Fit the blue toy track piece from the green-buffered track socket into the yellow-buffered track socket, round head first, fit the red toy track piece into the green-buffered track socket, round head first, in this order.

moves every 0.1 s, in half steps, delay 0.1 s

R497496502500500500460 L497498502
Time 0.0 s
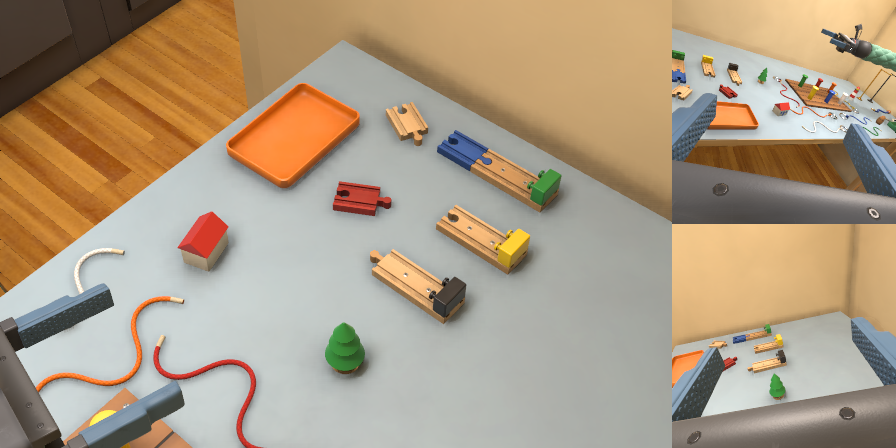C551 R461648342581507558558488419110e299633263 L435658540534507406408480466110e331744610

R504500512500504500460
R514506527501510502460
R527514545502518503470
R536520558502524503500
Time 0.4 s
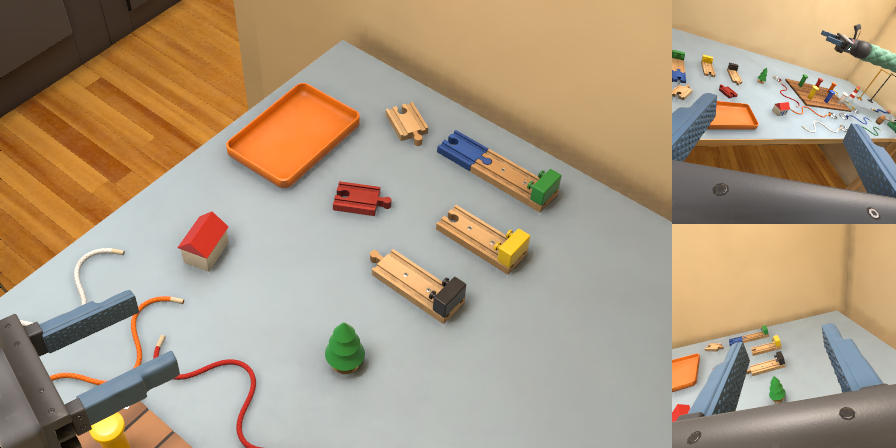C551 R463650346584507553554489416054e302635262 L435658540534507406408480466110e331744610

R545522571501528504500
R551526579502532506500
R552528585503534505500
R551528587503536505500
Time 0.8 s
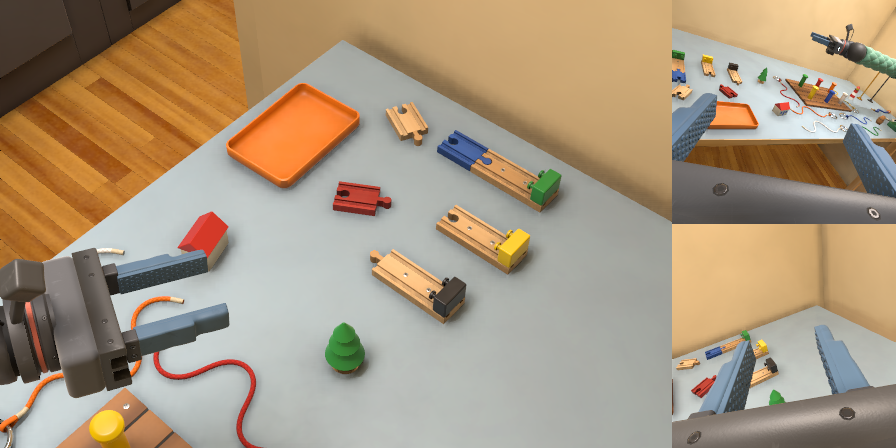C551 R474656362594510534535492407052e323645260 L435658540533507406408480466110e331744610

R547528582502536506500
R543526580502532506500
R544526581503532505500
R546526580505532507500e682530568
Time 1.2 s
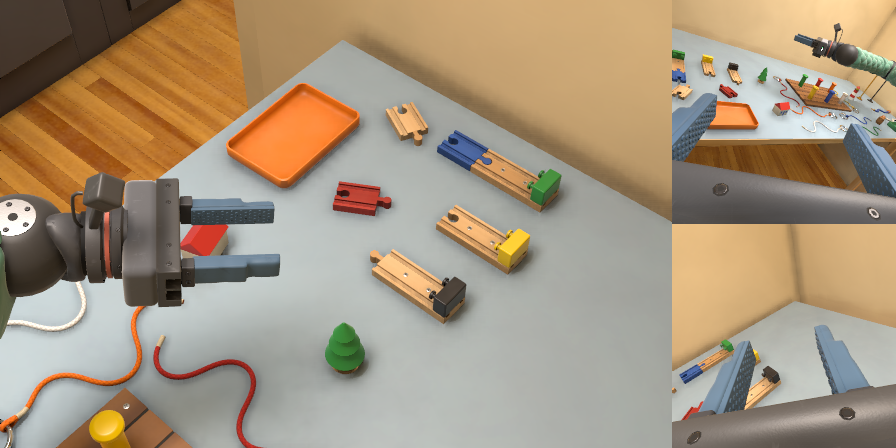C551 R483662377598513513514495401052e360652265 L435658540533507406408480466110e331744610

R547528584503532508500e682524583
R547528584504530509500e670524593
R547530584505528511500e655532604
R547530584506528513500e644528612
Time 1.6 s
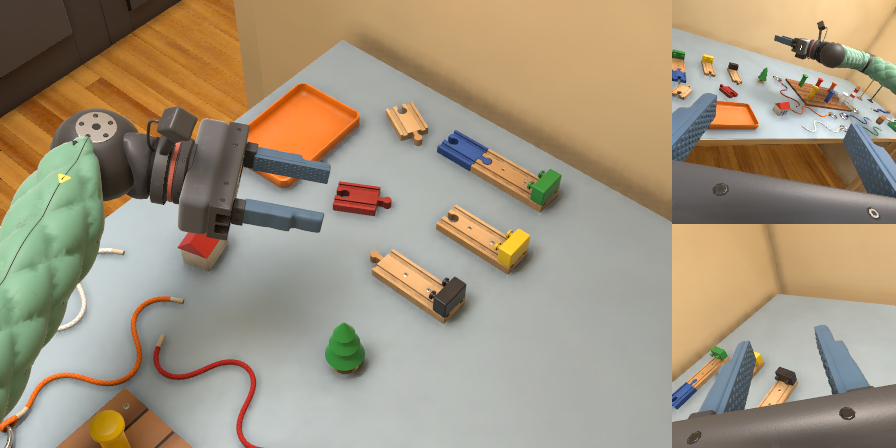C551 R495669397597520488488499401052e396657282 L436658540533507406408480466110e331744610

R546532587508528514500
R546534587507526517500
R547534589507524517500
R545532586508522519500
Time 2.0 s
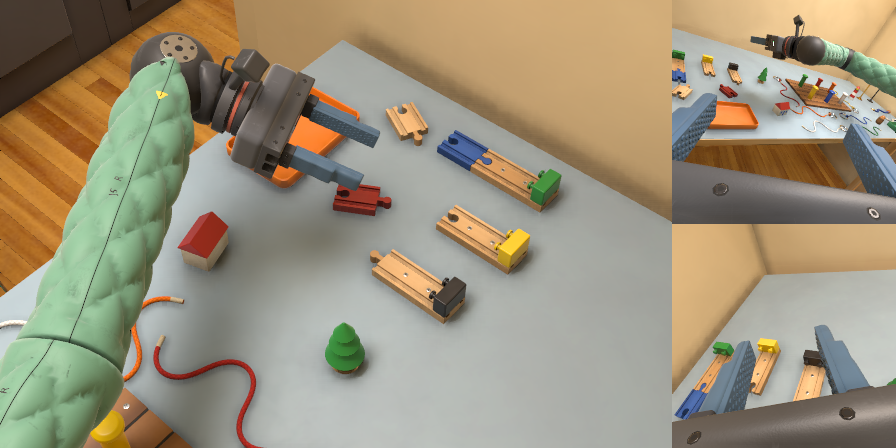C551 R506677417590532471469501405052e424663307 L435658541533507406408480466110e331744610

R544532587511520519500
R545532588511520519500
R544532587511518519500
R545534588512518521500
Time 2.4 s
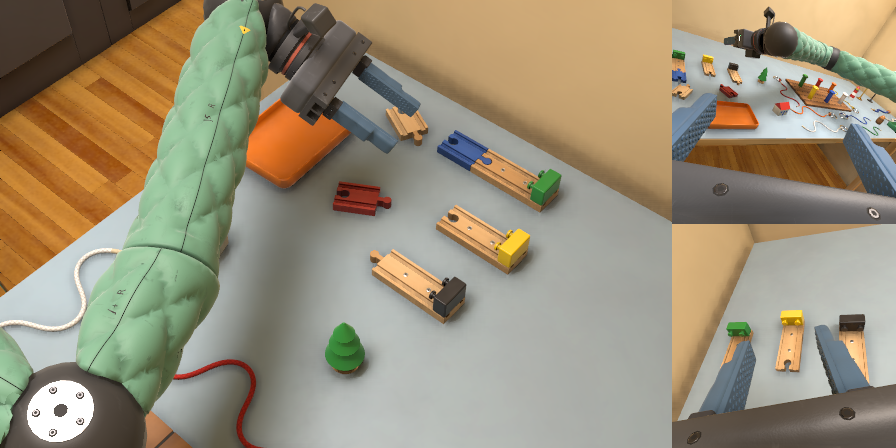C551 R516685436578547460454502411052e441668333 L435658541533507406408480466110e331744610

R544532584512518521500e544522618
R542532585514518520500e538522620
R542534581513516518500e530524616
R540544565509514516500
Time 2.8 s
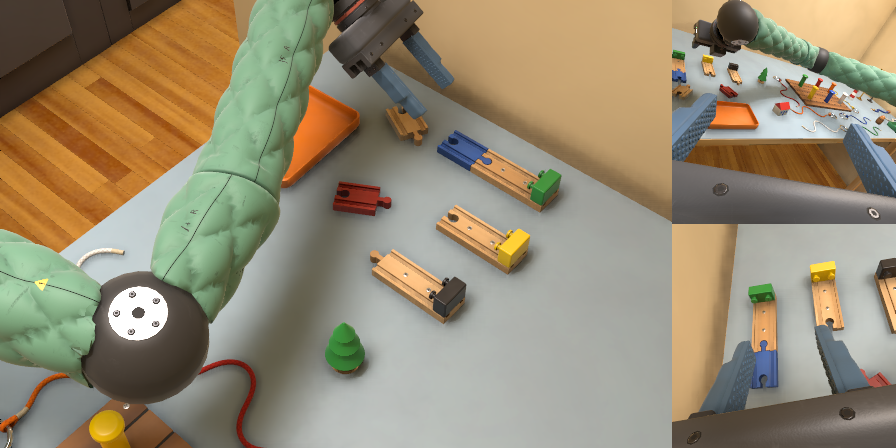C551 R526693456563563455441501419052e451673359 L435658541533507406408480466110e331744610

R538548544508510511500
R530554523506506508500
R521550502504504502500
R514540492503500500500
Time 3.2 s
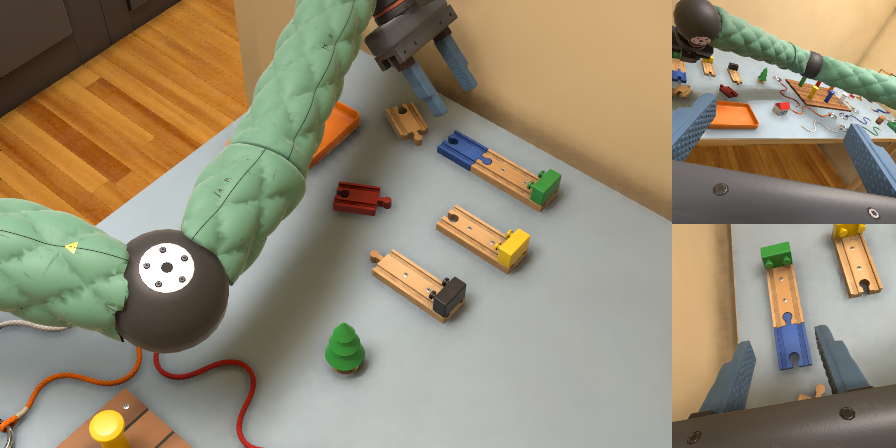C551 R534704465554570453435499424052e454678375 L435658541533507406408480466110e331743610

R510530490
R504512492
hold
R499496498
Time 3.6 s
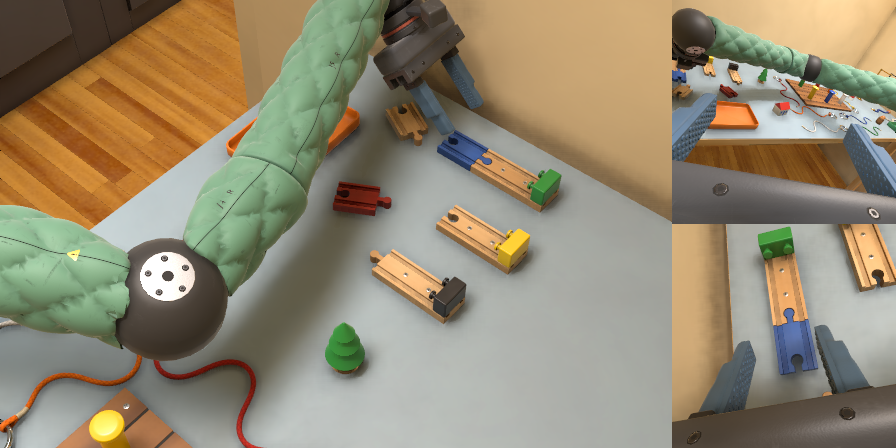C551 R536710464554570454435500424052e453682375 L435658541534507406408480466110e331744610

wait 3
R498494497
R497492495
hold
hold
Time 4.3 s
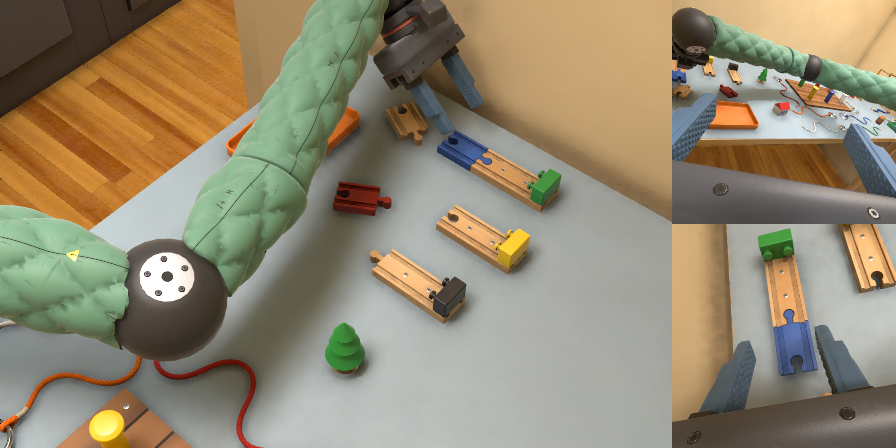C551 R536710464554570454435500424052e453681374 L435658541533507406408480466110e331744610

hold
R497518495500502500500
R497538492500504500500
R499542491
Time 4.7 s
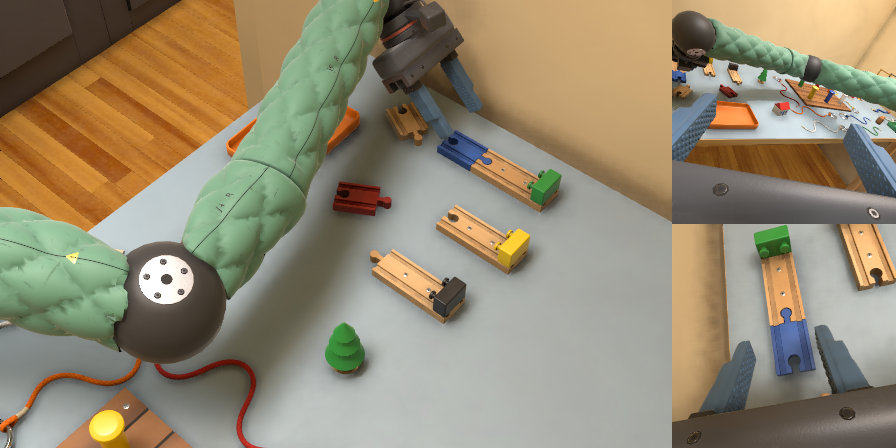C551 R535713463554570453435500424052e453682374 L435658541533507406408480466110e331744610

R498538494
R498528497
R496518498
hold
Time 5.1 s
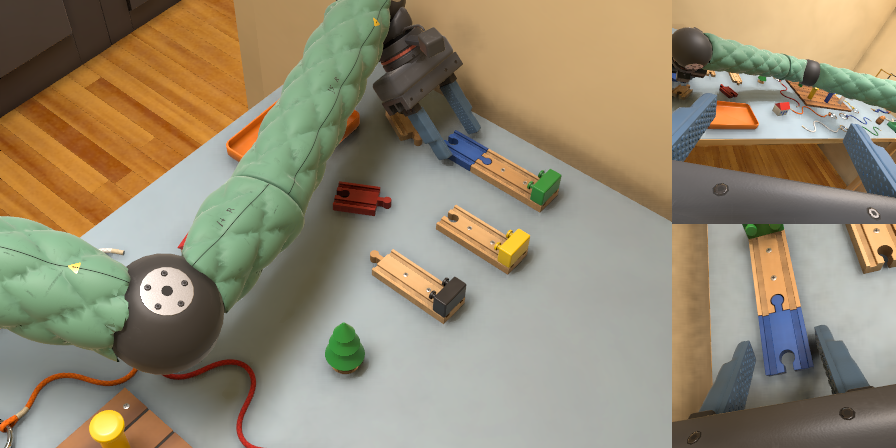C551 R536721463553570453434500425052e451687374 L435658541533507406408480466110e331744610

R499500498500502500500
R499498498500502500460
R499498498500500500460
R498498497500500500460
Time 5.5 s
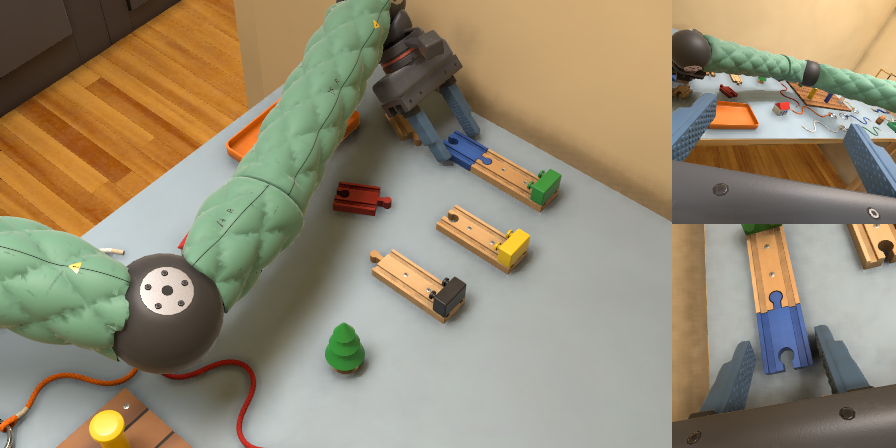C551 R535721463553570453434499425049e451687375 L435658541533507406408480466110e331744610

R498496497502500499461
R499496498
R499498498500500500500
hold
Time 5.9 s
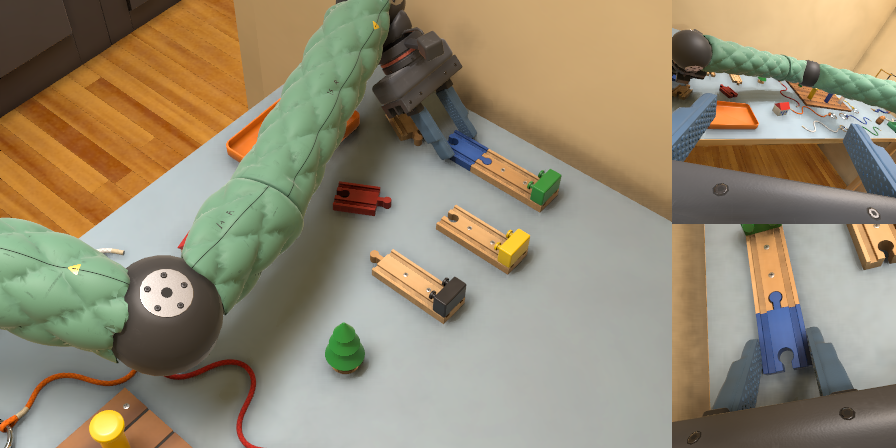C551 R535721463553570453434500425039e451687374 L435658541533507406408480466110e331744610

hold
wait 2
R499488498
R498476497
R497466495
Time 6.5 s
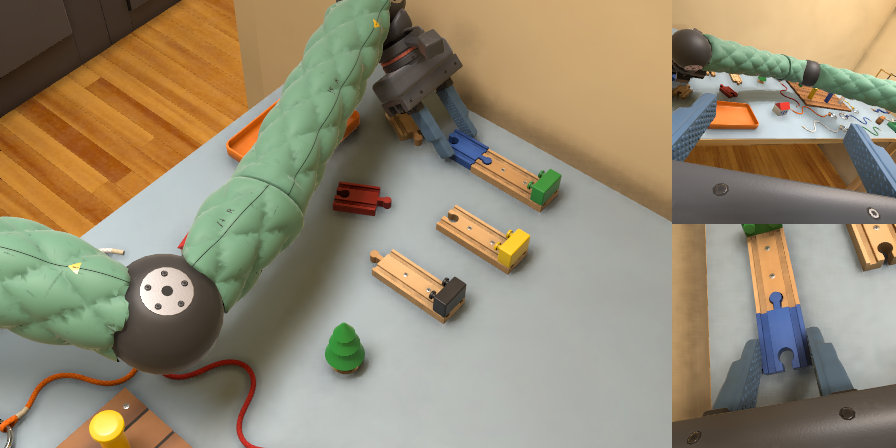C551 R536720463553570453434500425039e451687374 L435658541533507406408480466110e331744610

R494464487
R482472467
R471484445
R467494432
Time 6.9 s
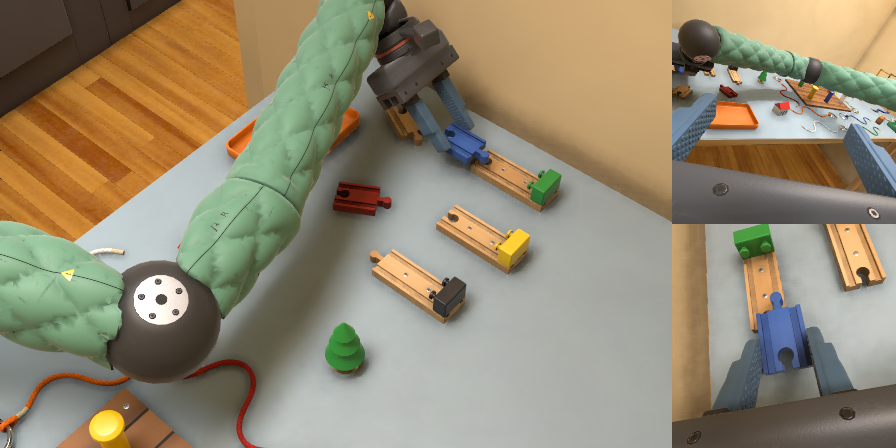C551 R534714459553570453434500425039e451685370 L435658541533507406408480466110e331744610

R466496431
R470498440
R476500456500500500500
R486506473
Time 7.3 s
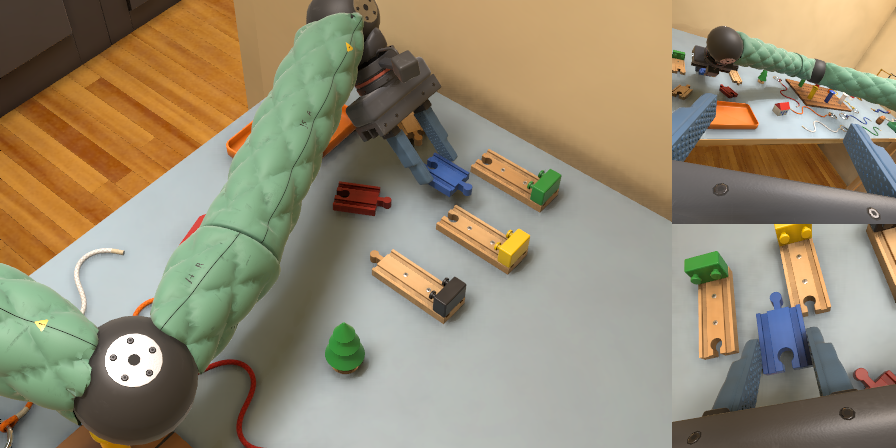C551 R527714444553570453434500425039e447686355 L435658541534507406408480466110e331744610

R492510486e498500494
R497506495e501500502
R498500497
hold
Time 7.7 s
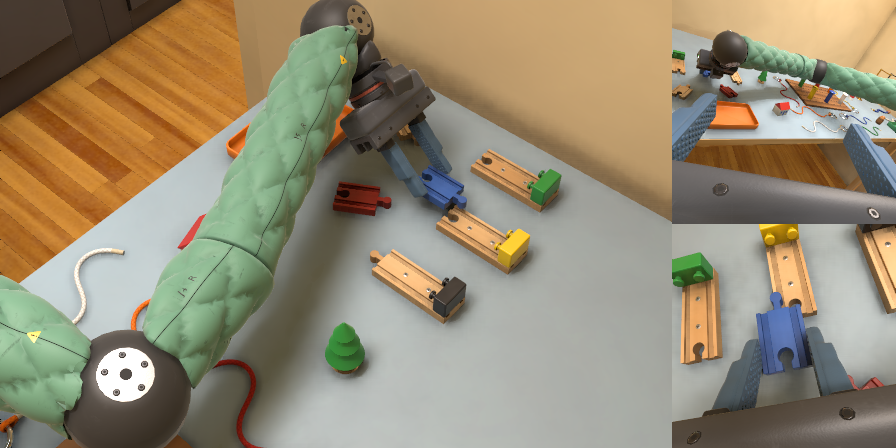C551 R525716442553570453434500425039e446686351 L435658541533507406408480466110e331744610

hold
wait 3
R498498501
hold
hold
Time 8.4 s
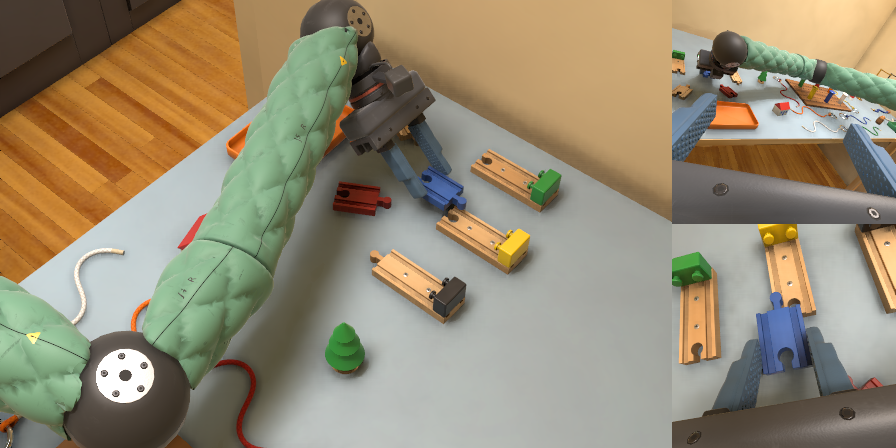C551 R525716442553570453434500425039e446686351 L435658541533507406408480466110e331744610

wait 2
R495498493
R493500493
R491500491
R491498491
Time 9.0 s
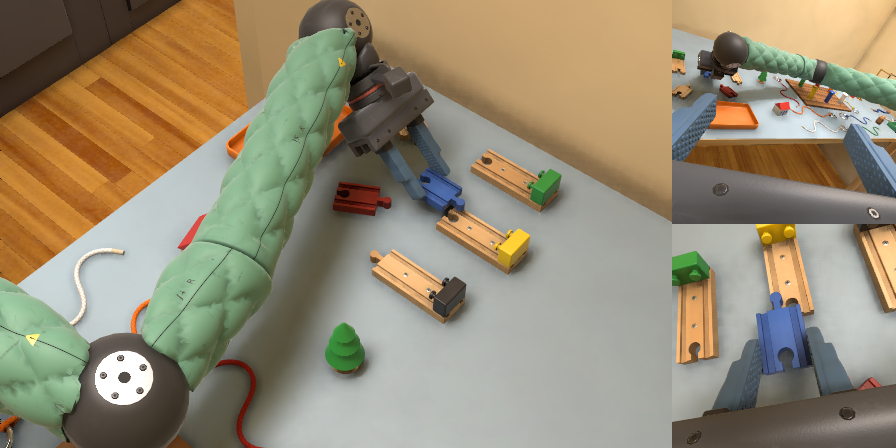C551 R525717441553570453434500425039e446686351 L435658541533507406408480466110e331744610

R493498493
R493500493
R493500493500502500500
R495500493
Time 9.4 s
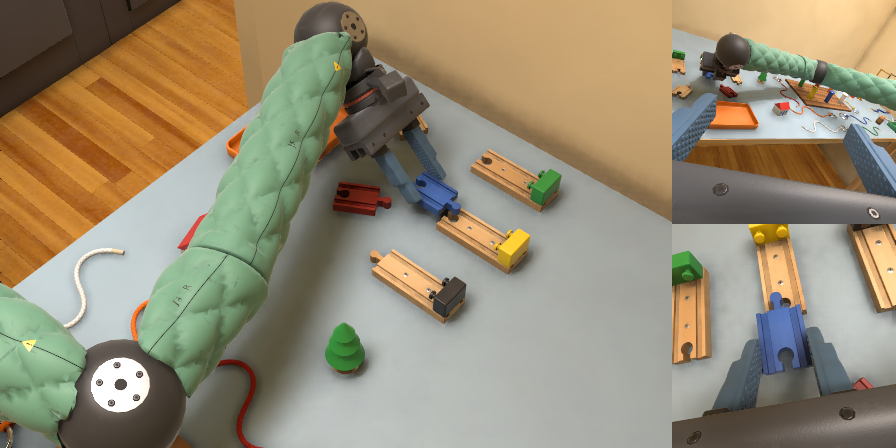C551 R523717440553570453434500425039e445687349 L435658541533507406408480466110e331744610

R497500495
R498500497
R497502500
R497504500
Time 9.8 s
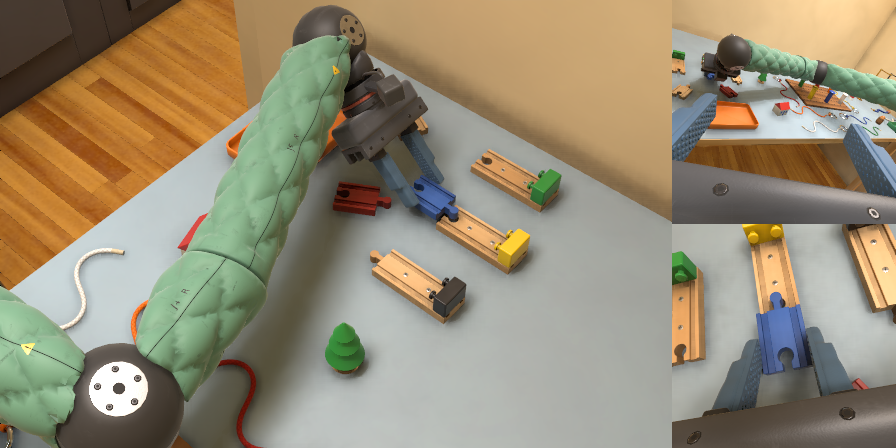C551 R523718439553570453433500425039e445687349 L435658541533507406408480466110e331744610

R499506498
R499506498
R499508498
R499508498
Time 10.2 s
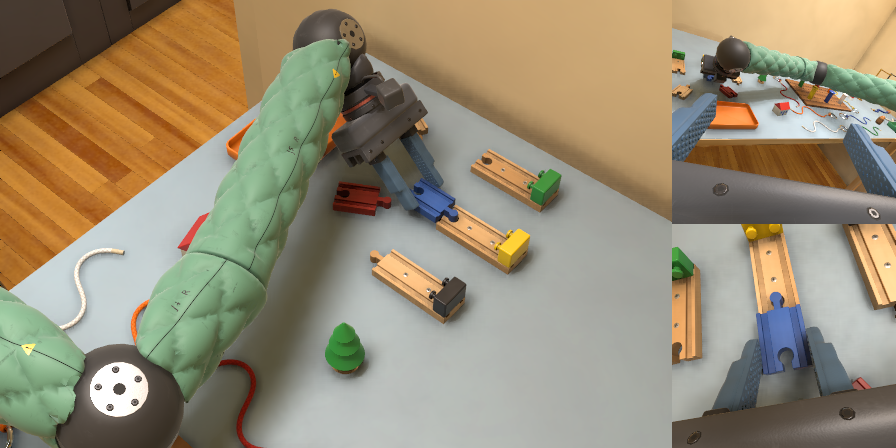C551 R523719439553570452433500426039e444688349 L435658541533507406408480466110e331744610

R499508498
R497506500
hold
hold
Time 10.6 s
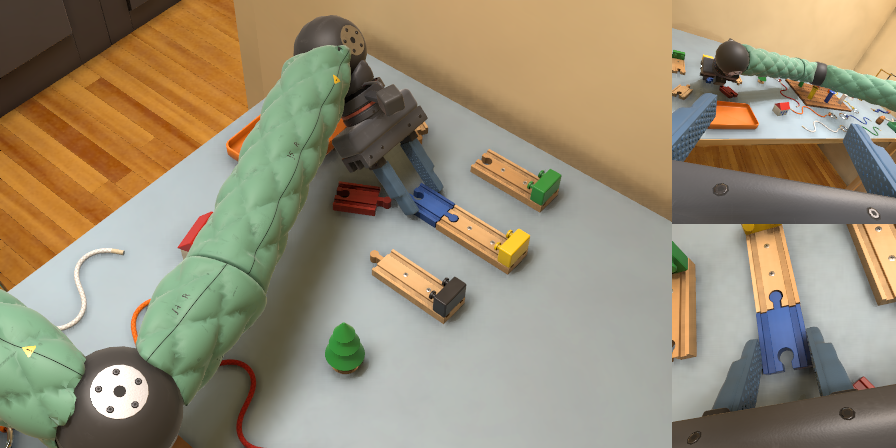C551 R523721439553570452433500426039e444689349 L435658541533507406408480466110e331744610

R499498498
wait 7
R499498498500500500514
hold
hold
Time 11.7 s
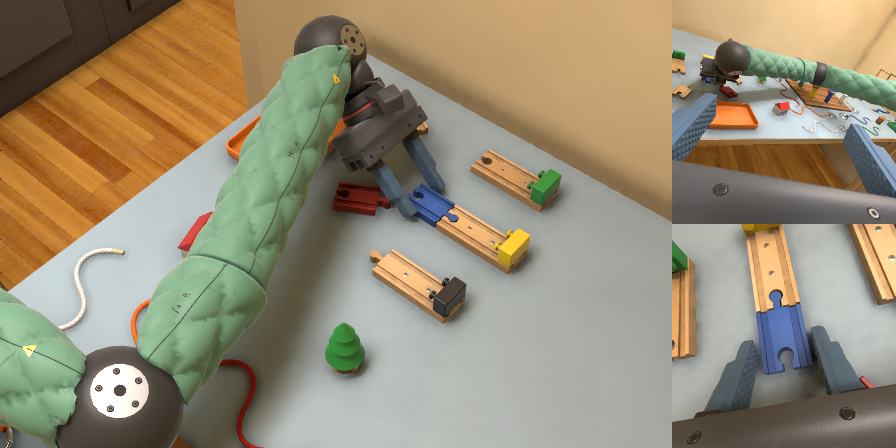C551 R523722439553570452433499426053e444689349 L435658541533507406408480466110e331744610

hold
hold
R499486498
R499472498
R494462499500496500500
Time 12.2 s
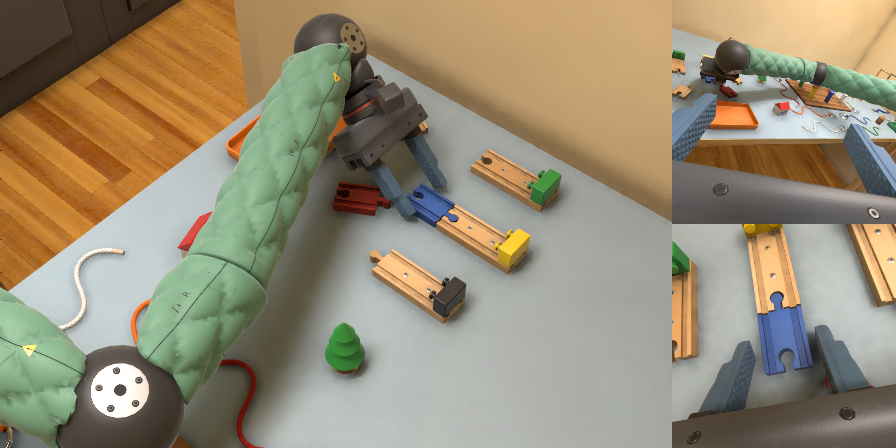C551 R523720439553570452433500426053e444688349 L435658541533507406408480466110e331744610

R487456499500492500500
R474462501500484500500
R461478503500476500500
R452490502500470500500
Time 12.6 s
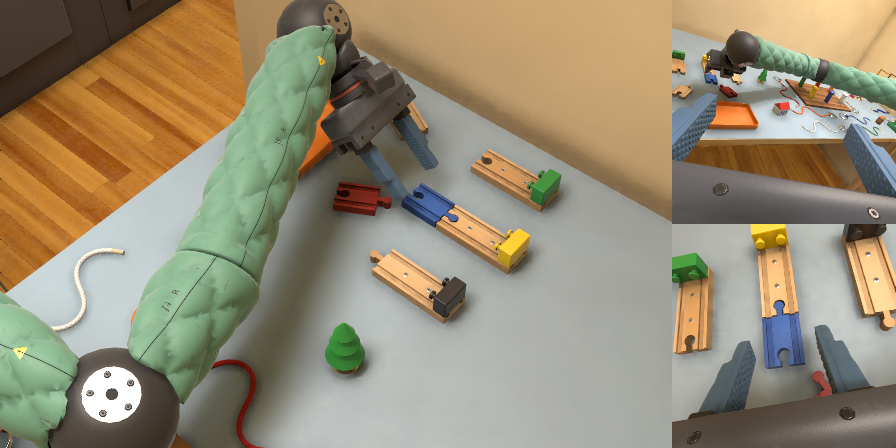C551 R519712440557570457440499420053e444685346 L435658541533507406408480466110e331744610

R451494503500468500500
R451494503502468499500
R449492504503468500500
R453492506501470502500
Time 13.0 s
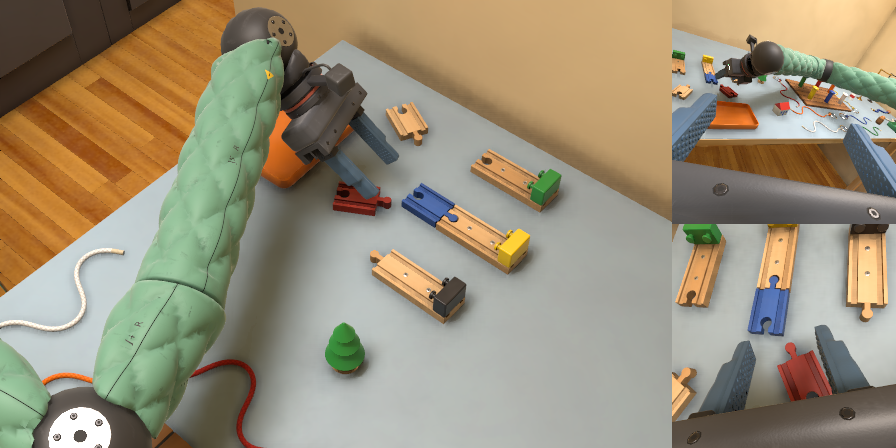C551 R508711441566570473462500408053e440684336 L435658541534507406408480466110e331744610

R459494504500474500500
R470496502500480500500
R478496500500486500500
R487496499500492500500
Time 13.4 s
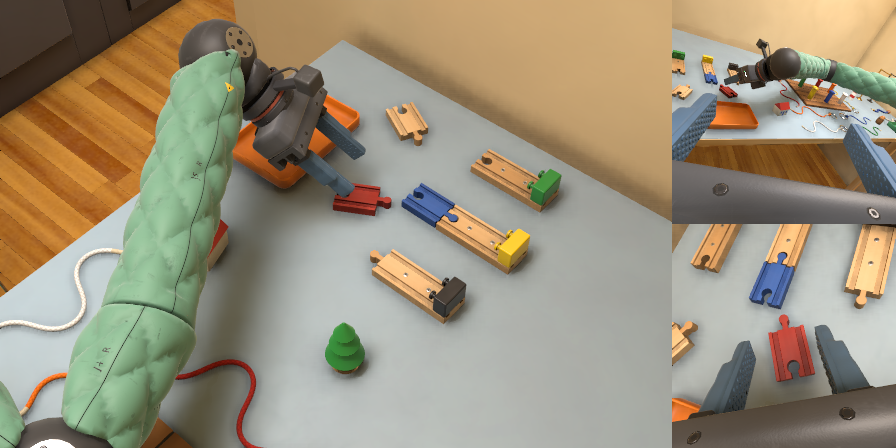C551 R500710442570570485479500402053e436683328 L435658541533507406408480466110e331744610

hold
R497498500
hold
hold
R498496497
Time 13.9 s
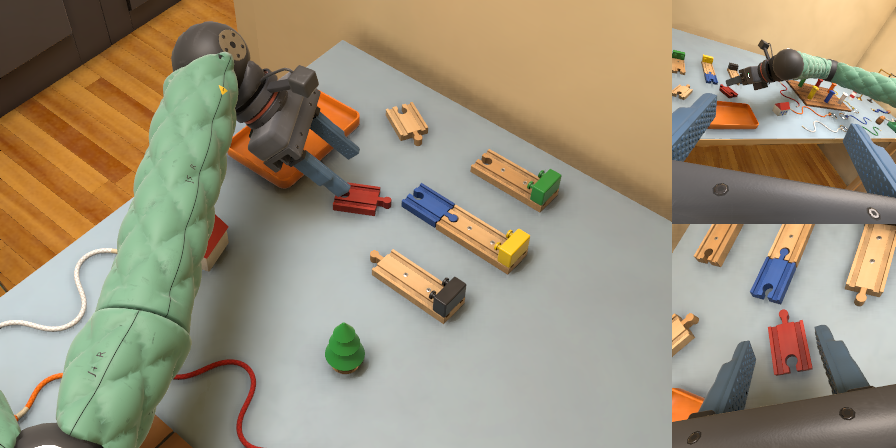C551 R499711442570570486481500402053e435682326 L435658541533507406408480466110e331744610

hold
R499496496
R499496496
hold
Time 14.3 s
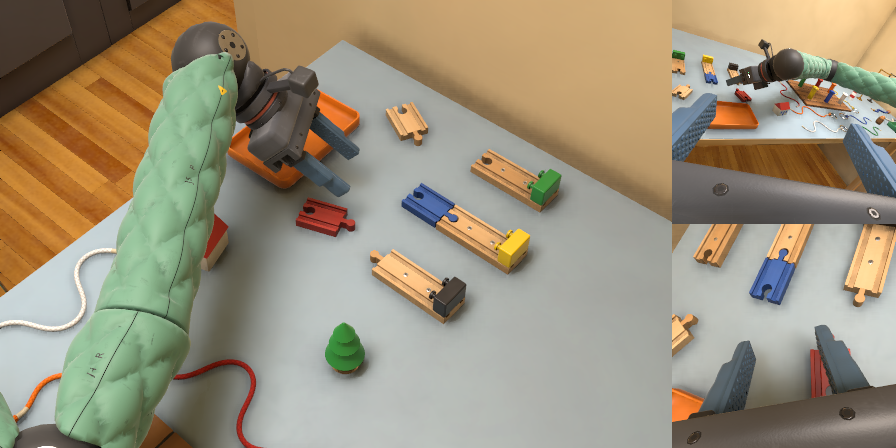C551 R499710441570570486481500402053e435682326 L435658541533507406408480466110e331744610

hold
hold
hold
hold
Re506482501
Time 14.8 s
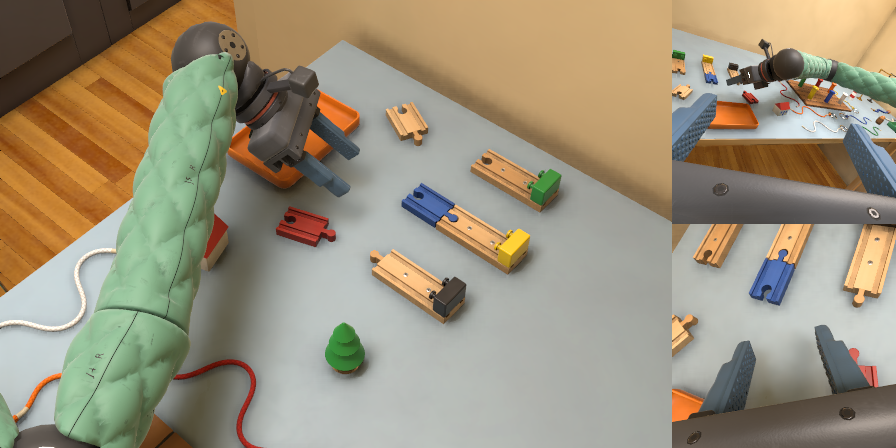C551 R499710441570570486481500402053e435682326 L435658541534507406408480466110e331744610

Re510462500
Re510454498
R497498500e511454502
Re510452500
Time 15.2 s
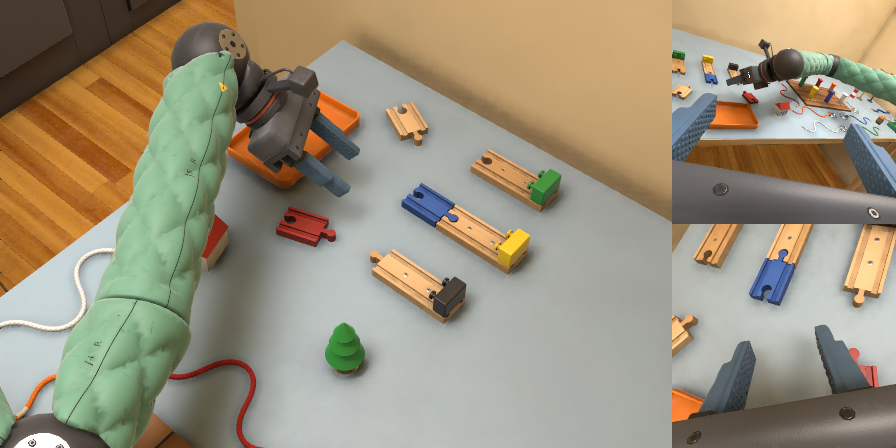C551 R499710441570570486481500402053e436675325 L435658541533507406408480466110e331744610

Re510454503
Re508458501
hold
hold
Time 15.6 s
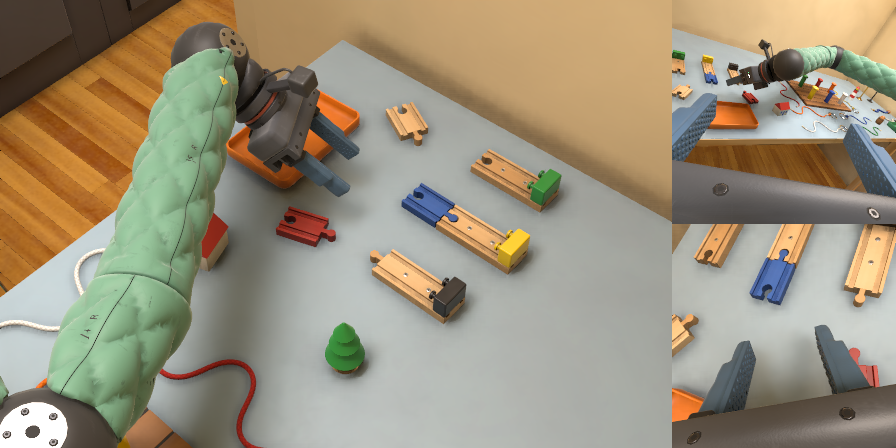C551 R499710441570570486481500402053e438665325 L435658541533507406408480466110e331744610

hold
hold
R489498488502504506500
R480498478504508512500
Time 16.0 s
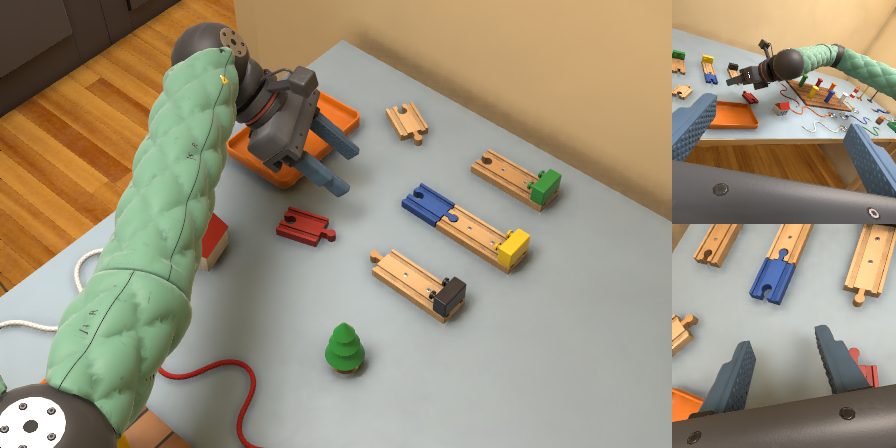C551 R499710441569571486481500402053e438664325 L435658541533507406408480466110e331744610

R472498466507512517500
R465498461507516520500
R464498462506518523500
R468498464505516521500
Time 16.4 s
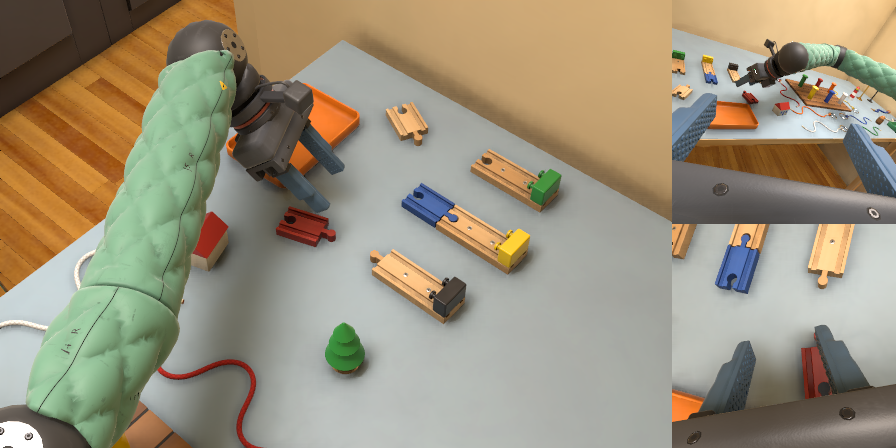C551 R493710434558580483471501404053e435664321 L435658541534507406408480466110e331744610

R475498471506512515500
R480498478504508512500e492500489
R486498488503506508500e498498497
hold
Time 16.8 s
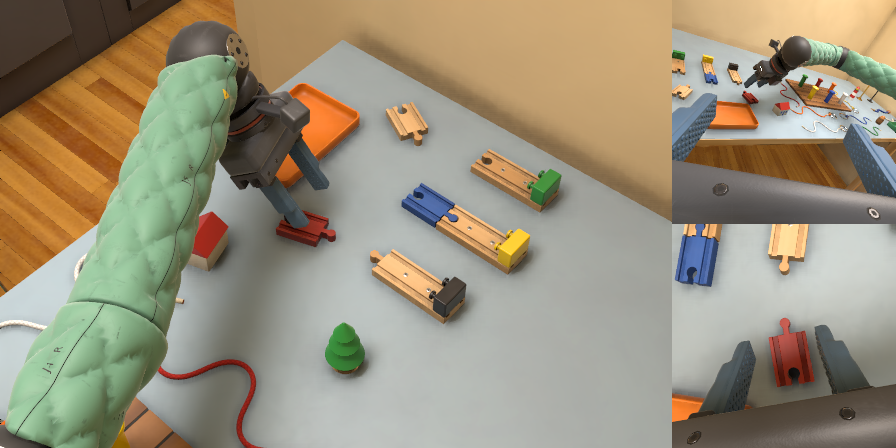C551 R488710428547586481463500407053e432664316 L435658541534507406408480466110e331744610

R499498498500500500500
hold
R500500500
R500516500
R503534500500502500500
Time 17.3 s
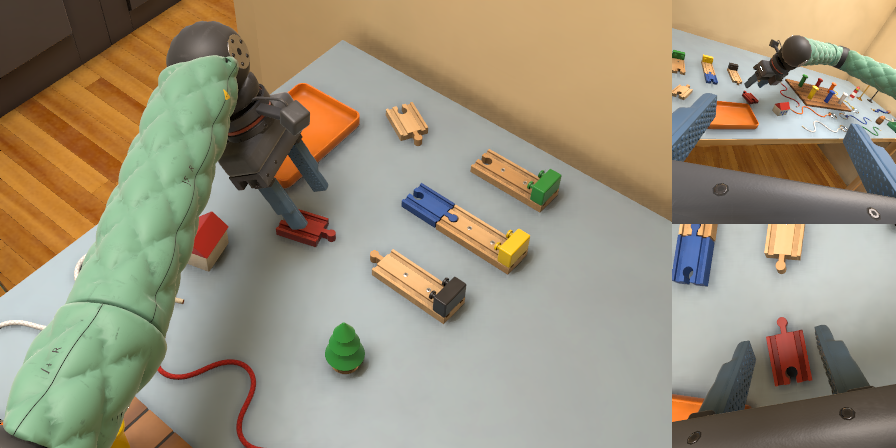C551 R488711428546587481462500407053e432663316 L435658541533507406408480466110e331744610

R503542500
R500538500
R499528498
R498518497
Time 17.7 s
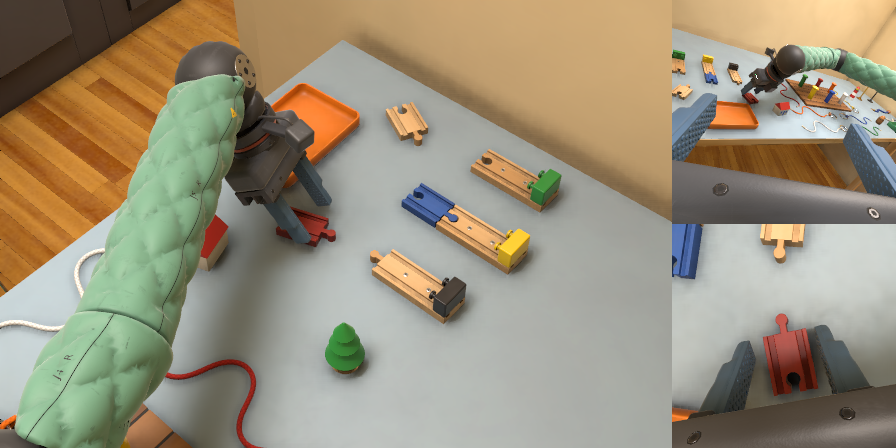C551 R488719429546587481462500408053e432667317 L435658541533507406408480466110e331744610

R499508498
hold
hold
R499496498499500498460
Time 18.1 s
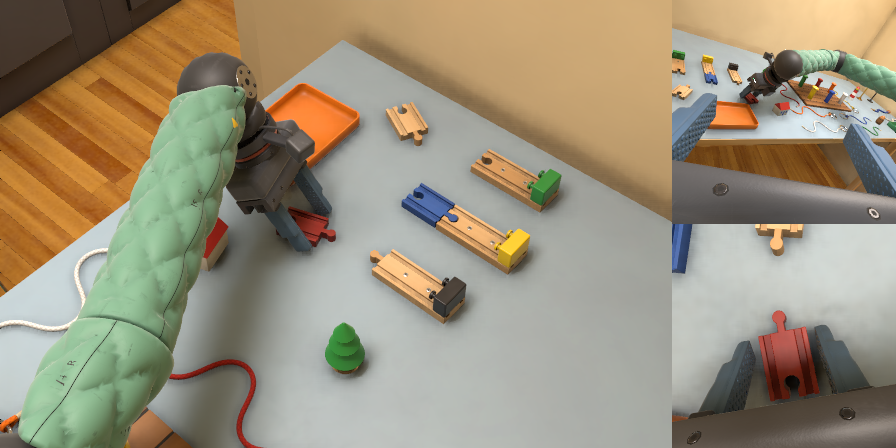C551 R488722429546587481461500408053e432669317 L435658541534507406408480466110e331744610

R499496498499500498460
R499498498500500500460
R499498498501500502461
hold
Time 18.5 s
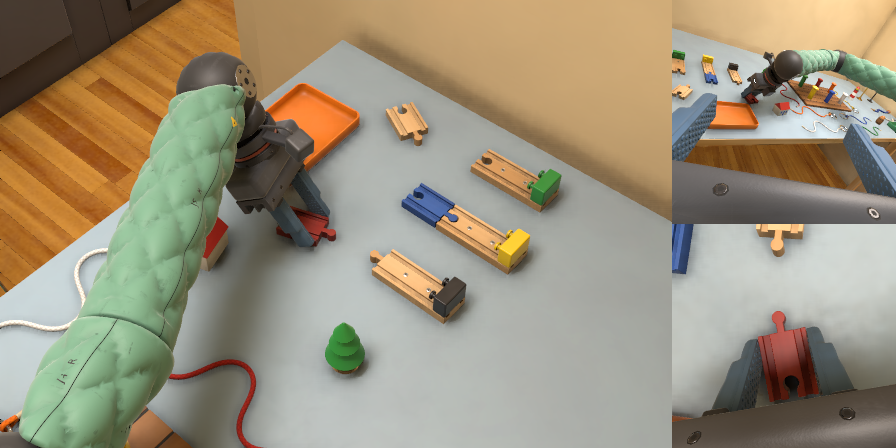C551 R488722429546586480462500408039e432669317 L435658541533507406408480466110e331744610

hold
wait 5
R497500500
hold
R497500500500500500500
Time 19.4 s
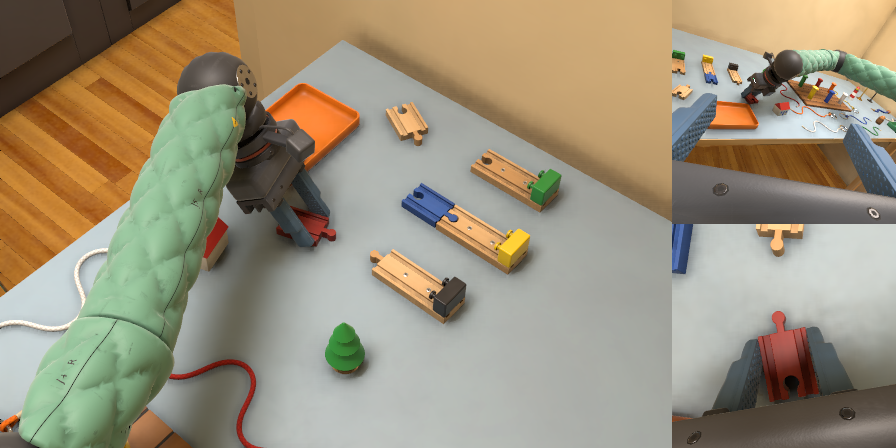C551 R488722429546586480461500408039e432669317 L435658541533507406408480466110e331744610

hold
R499498498
R499488498
R500476500
R504466502
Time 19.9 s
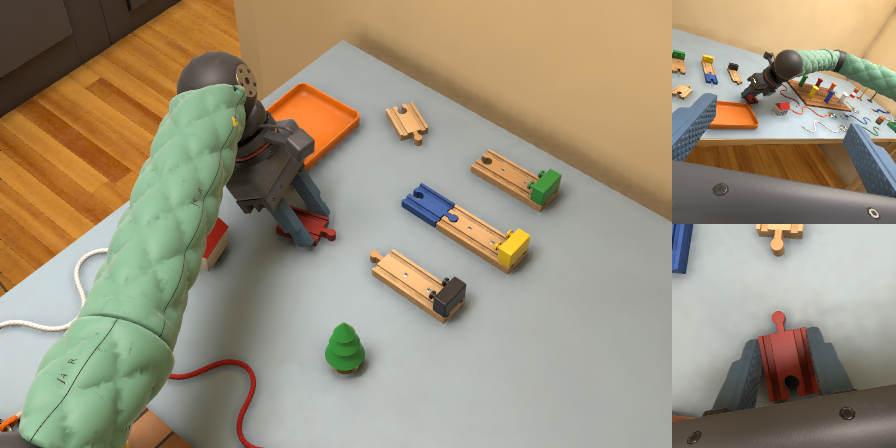C551 R488721429546587480461500408039e432669317 L435658541533507406408480466110e331744610

R512464506500502500500
R535474519500508500500
R558488535500512500500e539496556
R574496543499514498500
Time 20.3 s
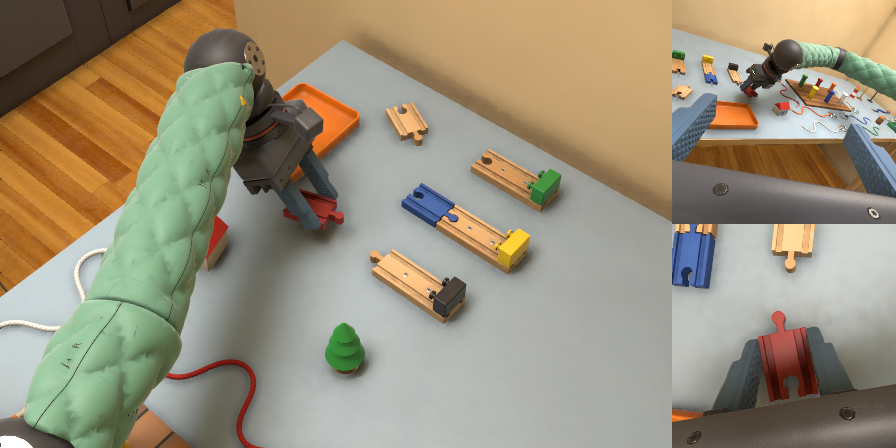C551 R493715431545587479459500409039e435666321 L435658541534507406408480466110e331744610

R582498548499514498500
R583498549500514500500
R582496548502514499500
R585496548500516497500
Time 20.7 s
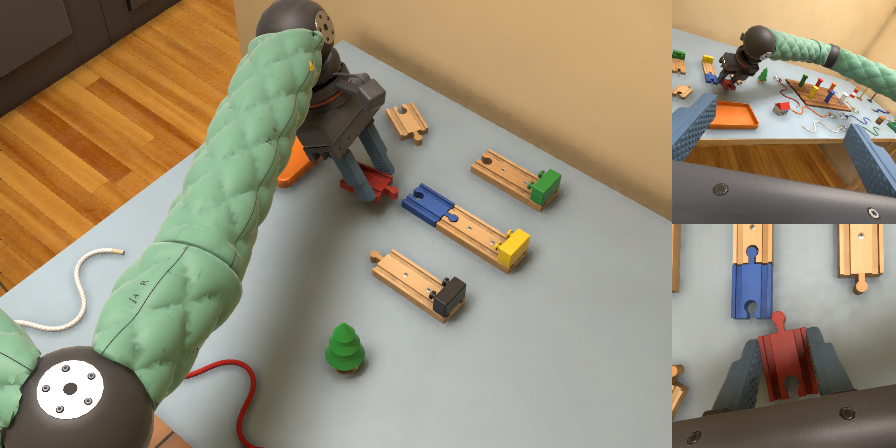C551 R510715442542587474449499414039e444666337 L435658541533507406408480466110e331744610

R582496548500516497500
R578496545500514497500e534498594
R572496540500512497500
R560496534500510497500 L498496497
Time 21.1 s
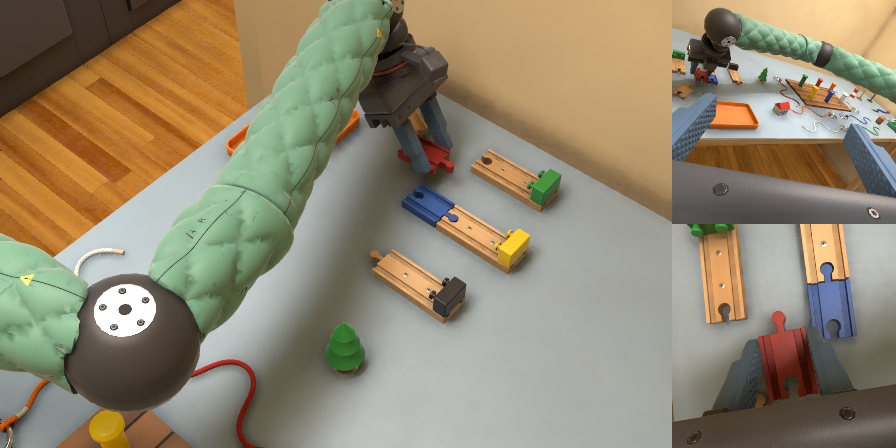C551 R526715451540587470440499420039e451666355 L435658541533507406408480466110e331744610

R544500525500508500500
R528506515
R512510506502502499500
R502508499
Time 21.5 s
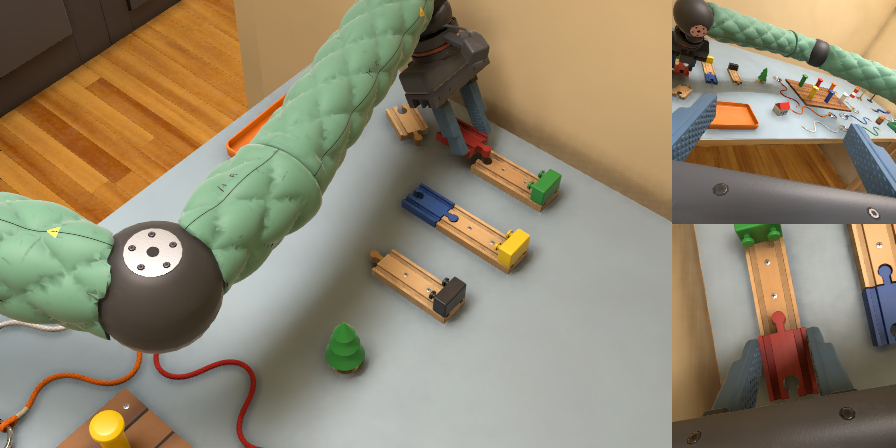C551 R539716459537587466435499424039e454666368 L435658541533507406408480466110e331744610

hold
hold
hold
R499498498
R499502498
